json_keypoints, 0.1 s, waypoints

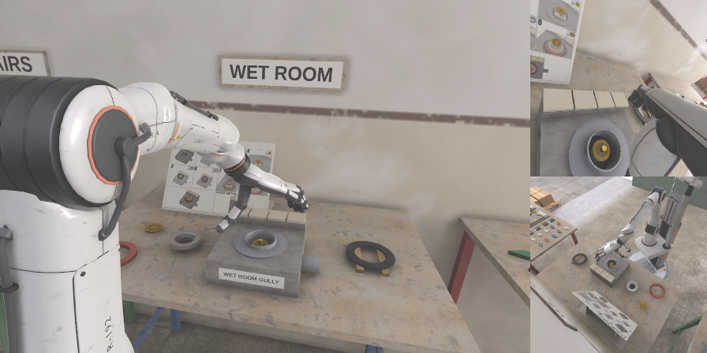R 592 184 141, 0 -1 -100, 95 -32 1, 136, tips 22 -52 150, 30 184 148, 6 184 150, -18 185 144, -43 175 122. Base. Camera 4 -256 548, 76 55 -35, 60 -80 3
{"arm": {"points": [591.1, 185.1, 261.4, 517.6, 208.7, 140.8, 665.8, 159.1, 142.0], "thumb": [21.5, -51.5, 149.9], "index": [29.8, 183.5, 147.7], "middle": [5.7, 184.3, 149.7], "ring": [-17.5, 184.5, 144.2], "little": [-43.1, 174.7, 121.9]}, "base": [0.0, 0.0, 0.000]}

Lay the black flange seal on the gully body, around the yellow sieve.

{"arm": {"points": [596.6, 177.4, 263.8, 524.0, 202.7, 143.0, 671.9, 152.1, 144.7], "thumb": [21.5, -42.8, 155.3], "index": [29.8, 176.1, 156.1], "middle": [5.7, 174.8, 158.8], "ring": [-17.8, 176.3, 153.0], "little": [-40.2, 167.6, 129.7]}, "base": [-0.1, 0.4, 0.000]}
